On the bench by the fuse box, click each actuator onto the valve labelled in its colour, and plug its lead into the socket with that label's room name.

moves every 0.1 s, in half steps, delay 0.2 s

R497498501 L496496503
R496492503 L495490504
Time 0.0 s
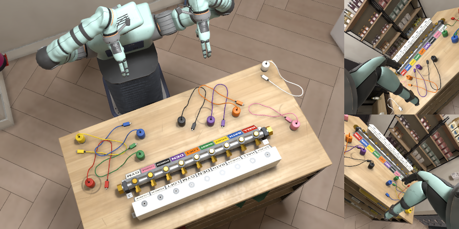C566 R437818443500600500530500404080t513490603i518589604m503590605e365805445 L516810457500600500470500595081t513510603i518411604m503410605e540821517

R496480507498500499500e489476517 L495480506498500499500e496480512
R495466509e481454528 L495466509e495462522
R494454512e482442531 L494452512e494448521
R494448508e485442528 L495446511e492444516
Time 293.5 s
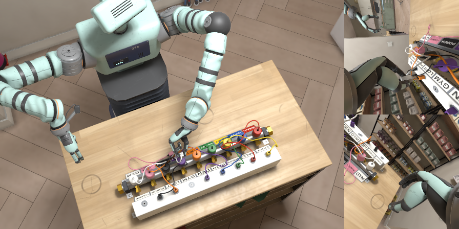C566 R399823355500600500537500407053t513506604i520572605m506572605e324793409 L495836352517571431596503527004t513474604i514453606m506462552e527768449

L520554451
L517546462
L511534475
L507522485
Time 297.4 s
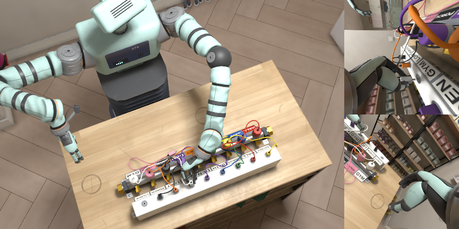C566 R399823355500600500537500407053t513506604i520572605m506572605e324793409 L503857334505571430594520527003t510473604i515454606m506462552e532796434

L500508503
L499504504
hold
Lt507480493
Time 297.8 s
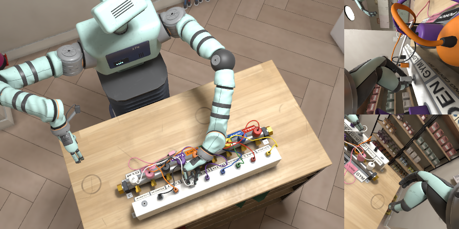C566 R399823355500600500537500407053t513506604i520572605m506572605e324793409 L503859334501571430593525526003t509473604i515454606m506462552e533799434

hold
hold
hold
L500498500516500506500
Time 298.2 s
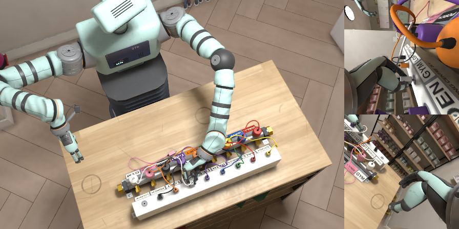C566 R399823355500600500537500407053t513506604i520572605m506572605e324793409 L503859334501571430593525526003t509473604i515454606m506462552e533799434

L501498498531502510500e451492469
L501500498535502508500
L501504498532502506500e462520473
L502506501519500505500
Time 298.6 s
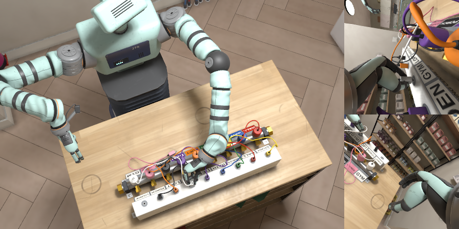C566 R399823355500600500537500407053t513506604i520572605m506572605e324793409 L503859333496580441592525529003t509473604i515454606m506462552e528798431

L503510505505500507500
L503512505
L502514504499500504500e510524501
L500514503499500504500e514528502
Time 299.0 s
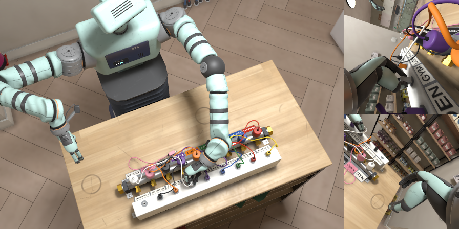C566 R399823355500600500537500407053t513506604i520572605m506572605e324793409 L503860333492586450591526531002t508472603i515454606m506462552e524801428

L500516503
L502514501499500502500t511481493i503521490
hold
hold
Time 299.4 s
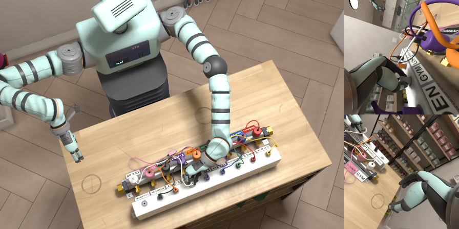C566 R399823356500600500537500407053t513506604i520572605m506572605e324793409 L503861334491585449591528531002t507472603i515454606m506462552e526803428

hold
L500504500504500495500
L500496500506500490500
L500492500e494494500
L499492502e503502503
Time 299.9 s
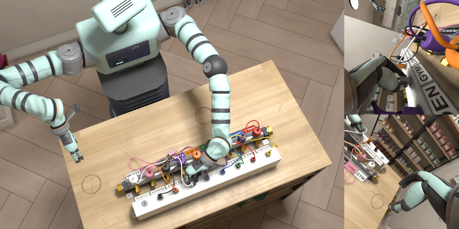C566 R399823356500600500537500407053t513506604i520572605m506572605e324793409 L503861334492586450591526531002t507472603i513453606m506462552e525802428

L500492503
L502494504498500499500
hold
hold
